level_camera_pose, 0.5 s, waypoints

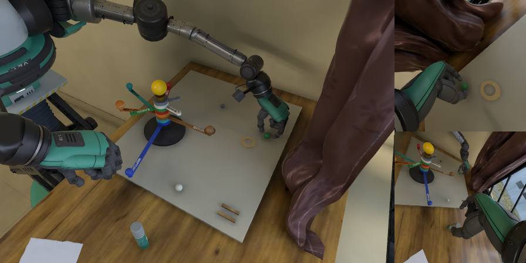R -187 408 268, 0 100 0, 86 0 50, 36, tips 15 12 124, 15 82 125, 6 43 74, -10 40 66, -22 39 59. L 230 607 553, 0 100 2, -80 -1 59, 16, tips 15 -25 124, 15 -69 125, 6 -43 74, -10 -40 66, -22 -39 59. Base. Camera 641, 0 74 68, 100 0 0
R453602317500600500586500550036t500500500i500500500m500500500r500500500l500500500 L558652388500600502420499559016t500500500i500500500m500500500r500500500l500500500 B500500500

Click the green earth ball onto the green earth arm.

R453602317500600500587500550036i501500500m500500499l501501499 L558654388500600501420499560005t500492500i500507500
